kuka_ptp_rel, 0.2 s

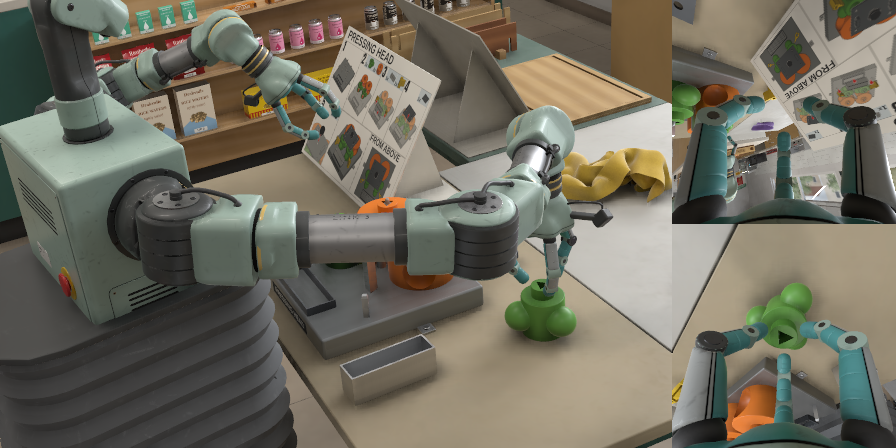R joints 84 40 -84 78 -131 111 -1, 580 -280 98, 0 0 -100, -100 -6 0, 43, tips 0 -29 146, 26 15 146, -25 15 146. L joints 63 63 -47 115 -127 85 82, 546 279 210, 53 -37 -76, 51 86 -5, 51, tips 0 33 146, 29 -17 147, -29 -17 147. Torso joints 356. Base. Camera -327 -1272 950, 43 77 -48, 83 -54 -12

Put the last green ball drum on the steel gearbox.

R: PTP_REL {A1 -0.81, A2 -0.09, A3 0.05, A4 -0.13, A5 -0.10, A6 -0.86, A7 0.38}
R: GRIP(35.6)
R: SET_thumb({thumb_x 0.0, thumb_y 3.0, thumb_z 0.0})
R: SET_index({index_x -2.3, index_y -1.9, index_z 0.0})
R: SET_middle({middle_x 1.5, middle_y -1.3, middle_z 0.0})
L: GRIP(51.3)
